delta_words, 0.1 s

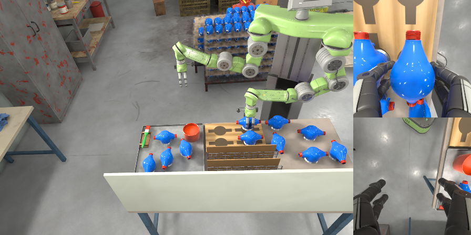R -86 1111 1414, 0 100 0, 1 0 -100, 111, tips 19 -64 146, 18 64 147, -18 64 147, -18 -64 147. L 339 1303 1119, 0 100 0, 7 0 100, 69, tips 19 43 146, 18 -42 147, -18 -42 146, -18 43 146. Base. Camera 1396, -9 73 68, 99 12 0

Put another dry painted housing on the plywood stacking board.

R right 0 open 1t500499500i500501500m500500500r500501500 L left 1 down 19 tipaway 0 close 15t499465491i501553479m501553479r501447480 B500500500
